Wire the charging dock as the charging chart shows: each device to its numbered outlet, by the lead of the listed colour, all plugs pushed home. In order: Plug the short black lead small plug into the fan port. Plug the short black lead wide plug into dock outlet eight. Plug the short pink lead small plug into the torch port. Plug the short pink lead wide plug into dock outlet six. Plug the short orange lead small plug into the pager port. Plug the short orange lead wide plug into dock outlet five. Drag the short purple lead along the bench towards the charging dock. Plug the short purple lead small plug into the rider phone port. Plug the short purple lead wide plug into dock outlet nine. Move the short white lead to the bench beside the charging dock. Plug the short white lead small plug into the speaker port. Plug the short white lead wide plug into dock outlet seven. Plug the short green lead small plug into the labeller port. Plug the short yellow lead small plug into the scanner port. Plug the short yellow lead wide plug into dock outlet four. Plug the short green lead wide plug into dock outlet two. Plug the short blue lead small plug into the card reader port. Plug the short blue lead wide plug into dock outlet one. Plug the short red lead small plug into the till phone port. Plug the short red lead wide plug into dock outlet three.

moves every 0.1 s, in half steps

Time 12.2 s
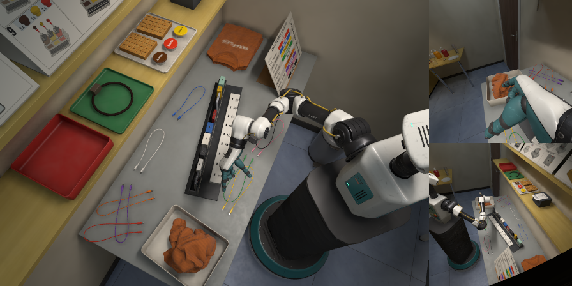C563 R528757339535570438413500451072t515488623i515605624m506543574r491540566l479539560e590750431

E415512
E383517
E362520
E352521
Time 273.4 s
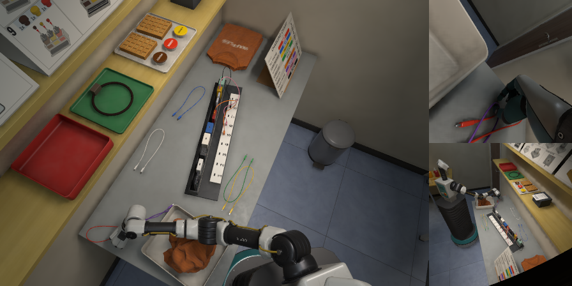C563 R402834296470594516453500412006t515532624i515561625m507544574r491540566l479539559e503775296

Rt501514496i502486496m500500497r500500497l500500497
R504500499500498500500t502516494i503484494l501500497
Rt501510497i501491497m500500497r500500497l501500497
R504496499500500500500t500501500i500499500m500500497r500500497l501501497
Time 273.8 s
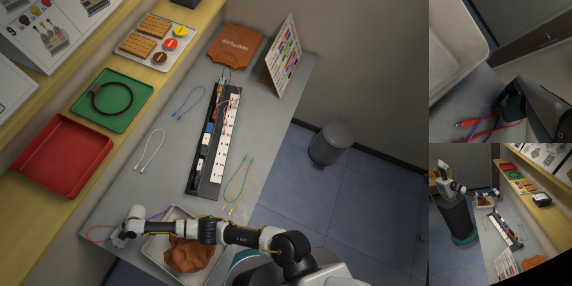C563 R402835296469594516454500411000t516540622i517554623m507544571r491540562l479539556e503775296

Rt499496502i499504502m500500497
Rt500501500i500499500m500500497r499500497l500500498
Rt501506499i501495499m500500497l500500498
Rt501508498i501494498m500500497r500501497
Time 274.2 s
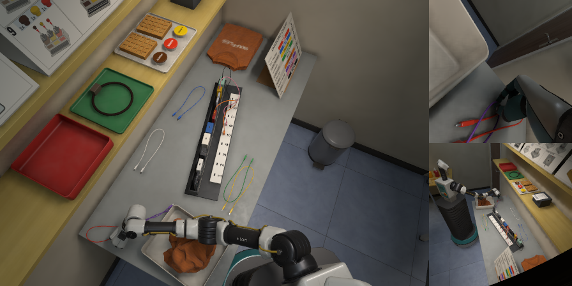C563 R402835296470594516453500412000t515539623i517554624m507544567r490540559l479540553e503775296

Rm500500497r500501498l500501498
Rt501507498i501493498m500500497
Rr499501499
Rm500501498l500501499
Rt501508497r500501499
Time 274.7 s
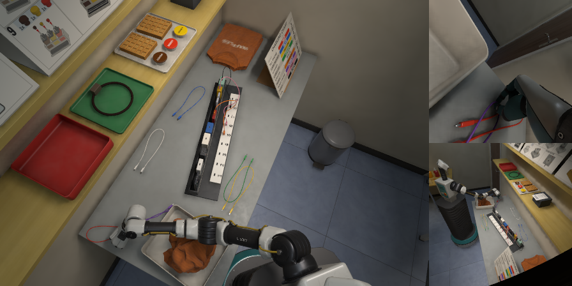C563 R402834296470594516453500412000t515539623i517554624m507545563r490542557l478541551e503775296

Rr500501499
hold
Rr500501499
Rr500501499
hold
Rt501509497i502492497
Rt501510497
R504496499
R504494499
hold
R504490497i500491497
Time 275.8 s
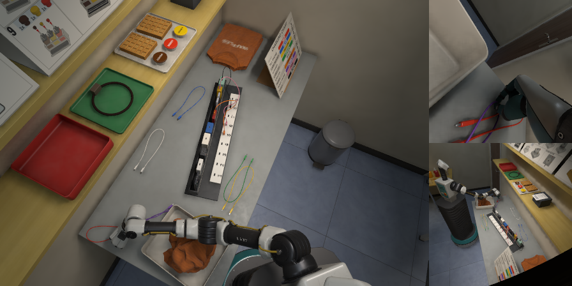C563 R402834296470594516453500412000t516540623i518554624m507545563r490543556l478541551e503775296

R504482499
R504472501t500506498i500495498
R507462505t500503499i500498499m500500501r500500501
R510450511m500499502l500500501
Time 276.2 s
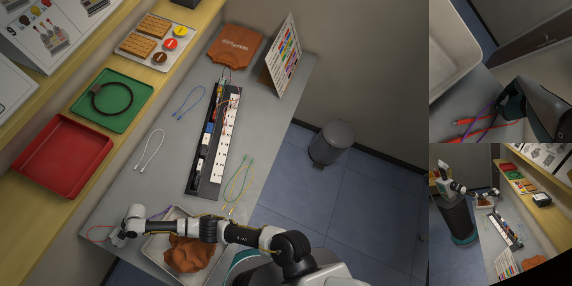C563 R403830296470594516453500412000t515539623i516554624m507545563r490543556l478541551e504776298

R513442516r500500502l500500502
R510456513m500499502
Rr500499501l501499501
R504496497r500499501
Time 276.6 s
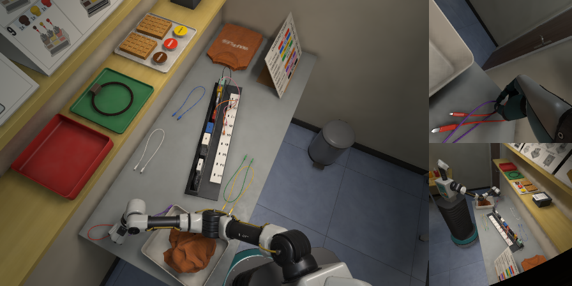C563 R404823299470594516453500412000t515539623i516554624m507544565r490542558l478541553e506776302

hold
hold
hold
hold
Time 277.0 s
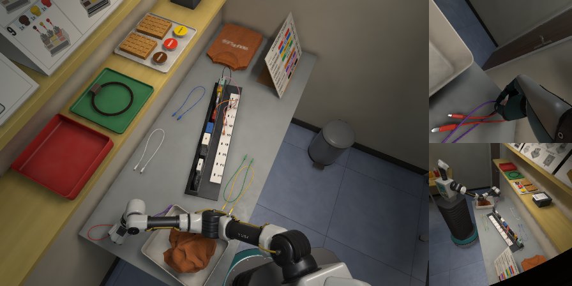C563 R404823299470594516453500412000t515539623i516554624m507544565r490542559l479540553e506776302

hold
hold
R504494499
hold
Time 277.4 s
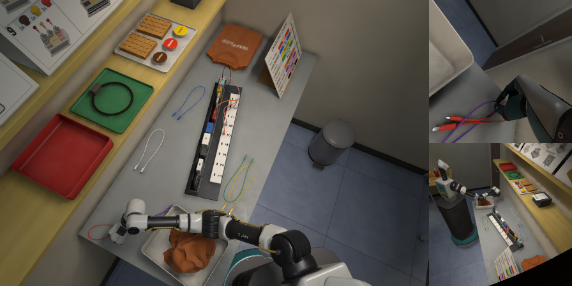C563 R404823299470594516453500412000t515539623i516554624m507544565r490542559l479540553e506776302

hold
hold
hold
hold
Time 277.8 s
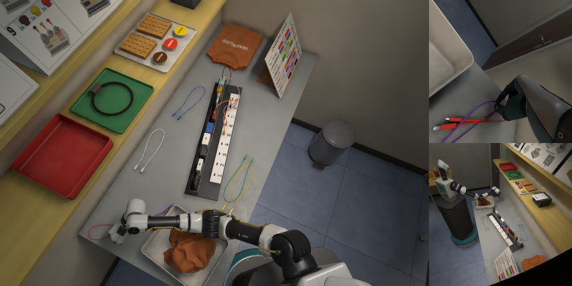C563 R404823299470594516453500412000t515539623i516554624m507544565r490542559l479540553e506776302

hold
hold
R509470505482514489500
R514442514464528477500l500500501
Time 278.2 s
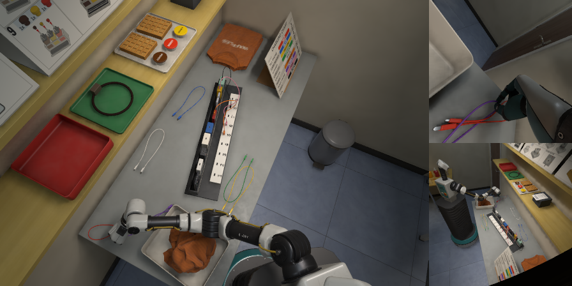C563 R405822299472595513451498413000t515539623i516554624m507544565r490542559l479540553e506776303

R517420522453536471500t500504499i500496499
R521420521450536467500t500503499i500497499
R523416519452534467500
R523414517454530467500
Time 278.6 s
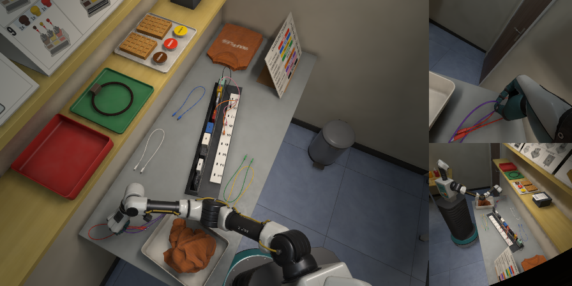C563 R409807302493599486429485431000t515539624i516554624m507544565r490542559l478540554e505768312

R526414512456526466500m500500501
R528414512459522468500t500504499
R530416510463518469500
R530416510467516471500t500505499i500496499
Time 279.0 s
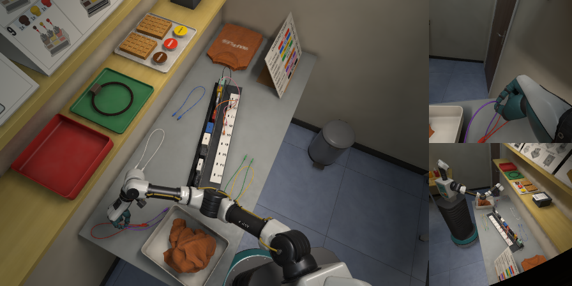C563 R414790304510590458416485448000t515539624i516554624m507544566r490542559l478540554e506761320

R531416505472512474500t500503499i500497499m500500499l500500499
R531416505474510476500
R531416503474508478500m499500500
R531416501477506479500t500504499l501500500
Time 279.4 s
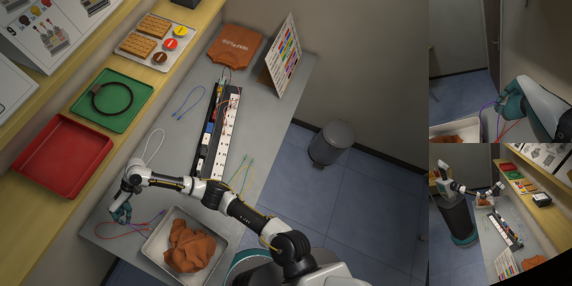C563 R420774304521578441410491457000t515539624i516554625m507544566r490542559l478540553e508755326

R530418497479502483500
R530416495481500485500
R531416491481500485500l500500501
R530420487482500487500
